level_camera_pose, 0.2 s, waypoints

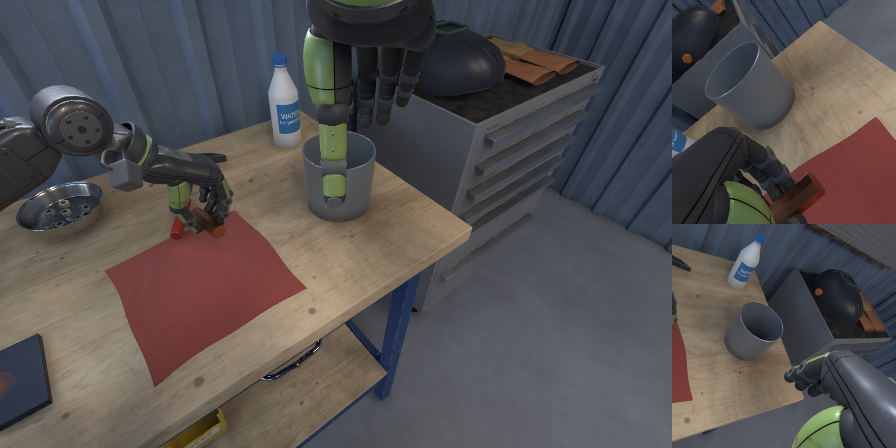R 8 155 256, 0 100 0, 15 0 99, 96, tips 15 -12 123, 21 106 124, 4 106 125, -13 107 122, -28 104 102. L -202 385 416, -1 100 -1, -78 -2 -62, 18, tips 16 -29 124, 20 -63 125, 4 -62 125, -13 -58 122, -28 -59 109. Camera 502, 0 69 73, 100 0 0
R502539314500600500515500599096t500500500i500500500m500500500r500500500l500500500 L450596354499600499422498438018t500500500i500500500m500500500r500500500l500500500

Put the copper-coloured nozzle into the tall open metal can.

L456587359498600498424497435004t500484496i500510497m500504498r500503499
